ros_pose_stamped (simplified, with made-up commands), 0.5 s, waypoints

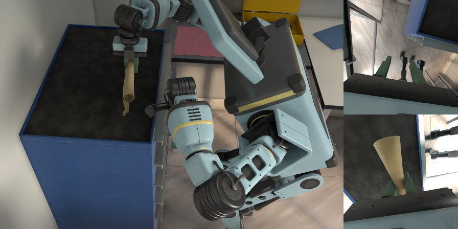R 540 -29 1101, 0 0 -100, -100 -1 0, 19. L 367 236 1052, 5 1 -100, 1 -100 -1, 50. Base. Camera 351 981 1961, 3 -68 -73, -100 -7 3
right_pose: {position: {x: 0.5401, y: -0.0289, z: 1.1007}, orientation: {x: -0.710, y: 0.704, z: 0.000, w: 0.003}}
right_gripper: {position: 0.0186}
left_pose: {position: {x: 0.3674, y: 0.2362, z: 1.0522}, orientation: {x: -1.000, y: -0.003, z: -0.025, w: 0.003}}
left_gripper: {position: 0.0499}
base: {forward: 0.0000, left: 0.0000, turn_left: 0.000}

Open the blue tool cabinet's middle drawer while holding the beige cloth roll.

right_pose: {position: {x: 0.5399, y: -0.0286, z: 1.1010}, orientation: {x: -0.710, y: 0.704, z: 0.000, w: 0.003}}
right_gripper: {position: 0.0100}
left_pose: {position: {x: 0.3670, y: 0.2365, z: 1.0523}, orientation: {x: -1.000, y: -0.003, z: -0.025, w: 0.003}}
base: {forward: -0.0218, left: -0.0044, turn_left: 0.001}
